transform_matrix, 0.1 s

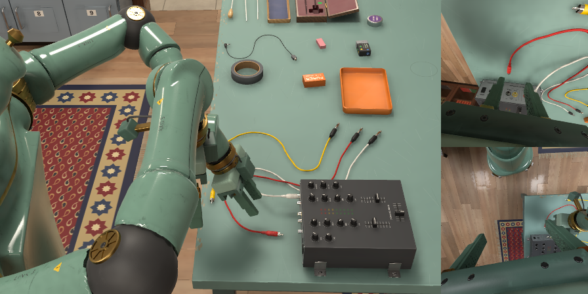R 410 -35 328, 0 0 -100, 0 100 0, 110. L 540 141 84, 45 -16 -88, 33 95 -1, 37. Base. Camera 403 -680 1016, 7 73 -68, 99 -13 -5
right matrix: -1.000 0.000 -0.002 0.410 0.000 1.000 0.001 -0.035 0.002 0.001 -1.000 0.328; gripper: 0.110
left matrix: -0.834 0.327 0.445 0.540 0.285 0.945 -0.161 0.141 -0.473 -0.007 -0.881 0.084; gripper: 0.037
base: 0.000 0.000 0.000

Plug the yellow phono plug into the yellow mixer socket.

right matrix: -1.000 0.000 -0.001 0.410 0.000 1.000 0.000 -0.035 0.001 0.000 -1.000 0.328
left matrix: -0.733 0.558 0.389 0.526 0.489 0.830 -0.269 0.160 -0.473 -0.007 -0.881 0.090; gripper: 0.040
